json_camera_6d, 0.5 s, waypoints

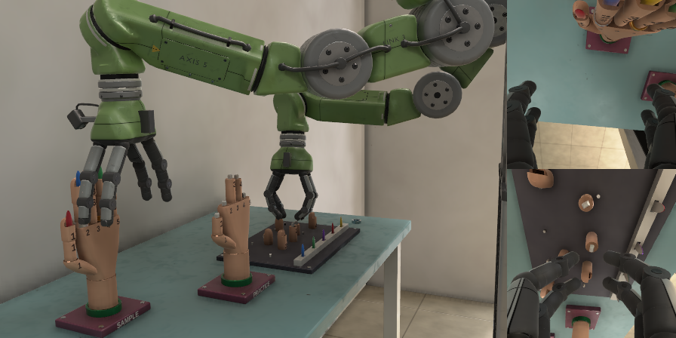R 83 100 1243, -3 100 -3, 95 2 -31, 28, tips 18 -22 147, 18 22 146, -18 22 146, -18 -22 146. L -181 50 800, 3 99 16, 39 -16 91, 126, tips 18 74 147, 18 -74 147, -18 -74 147, -18 74 147. Base. Camera 1185, -3 -99 -16
{"right": {"position": [0.083, 0.100, 1.243], "rotation": [0.306, 0.041, 0.951, 0.951, 0.022, -0.307], "gripper": 0.028, "thumb": [0.018, -0.022, 0.147], "index": [0.018, 0.022, 0.146], "middle": [-0.018, 0.022, 0.146], "ring": [-0.018, -0.022, 0.146]}, "left": {"position": [-0.181, 0.050, 0.800], "rotation": [-0.922, -0.033, 0.386, 0.386, -0.164, 0.908], "gripper": 0.126, "thumb": [0.018, 0.074, 0.147], "index": [0.018, -0.074, 0.147], "middle": [-0.018, -0.074, 0.147], "ring": [-0.018, 0.074, 0.147]}, "base": [0.000, 0.000, 0.000]}

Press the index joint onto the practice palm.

{"right": {"position": [0.084, 0.132, 1.248], "rotation": [0.306, 0.041, 0.951, 0.951, 0.022, -0.307], "gripper": 0.028, "thumb": [0.018, -0.021, 0.146], "index": [0.018, 0.022, 0.147], "middle": [-0.018, 0.022, 0.146], "ring": [-0.018, -0.022, 0.146]}, "left": {"position": [-0.181, 0.050, 0.800], "rotation": [-0.922, -0.033, 0.386, 0.386, -0.163, 0.908], "gripper": 0.126, "thumb": [0.018, 0.074, 0.147], "index": [0.018, -0.074, 0.147], "middle": [-0.018, -0.074, 0.147], "ring": [-0.018, 0.074, 0.147]}, "base": [0.000, 0.000, 0.000]}
